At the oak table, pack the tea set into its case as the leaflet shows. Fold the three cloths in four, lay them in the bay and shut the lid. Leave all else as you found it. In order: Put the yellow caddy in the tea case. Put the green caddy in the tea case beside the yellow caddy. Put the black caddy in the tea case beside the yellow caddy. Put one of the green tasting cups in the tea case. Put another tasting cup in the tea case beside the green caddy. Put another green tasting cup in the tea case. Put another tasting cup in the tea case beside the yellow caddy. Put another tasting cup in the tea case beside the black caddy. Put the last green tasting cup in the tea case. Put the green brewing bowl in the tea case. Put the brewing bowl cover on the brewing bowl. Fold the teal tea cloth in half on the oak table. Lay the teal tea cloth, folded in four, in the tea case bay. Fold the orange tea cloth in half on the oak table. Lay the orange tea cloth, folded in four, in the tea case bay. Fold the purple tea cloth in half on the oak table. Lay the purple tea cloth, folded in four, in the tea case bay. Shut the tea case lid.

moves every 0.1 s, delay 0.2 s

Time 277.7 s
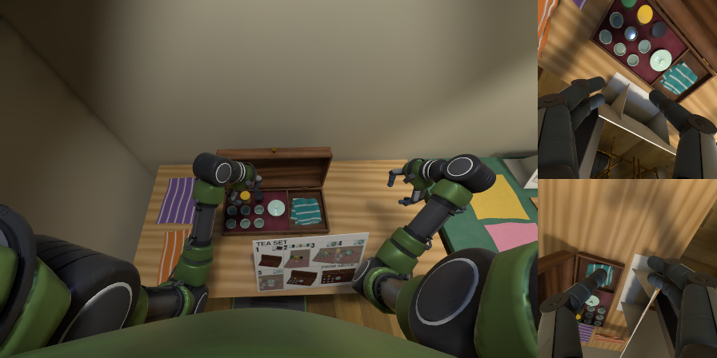C560 R614664331500600500543500410050t500466646i512533647m488533647e574652259 L484666329500600500581500558055t500536646i512465647m488464646e450655248 E503560

L462508491500489500500
L451510488500486500500
L443512487500484500500
L440513486500484500500i500501500m500501500
L440513487501484501500
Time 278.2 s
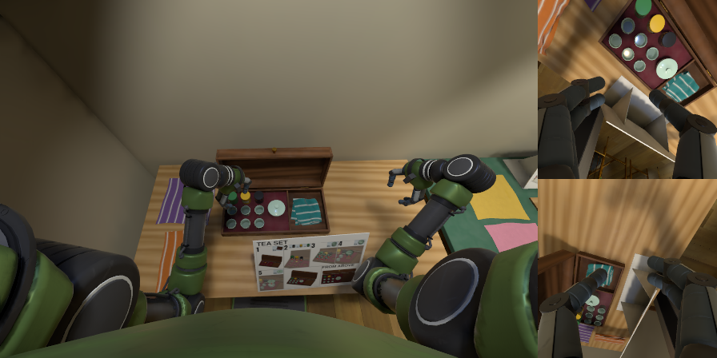C560 R614664331500600500543500410050t500466646i512533647m488533647e574652259 L473668327501600500574500567055t500536646i512465647m488464646e449655241 E503560

L440514486500484501500
L441514486500483501500
L441513487500483501500t500499500i500501500
L441513487500483501500
L441514487500484501500
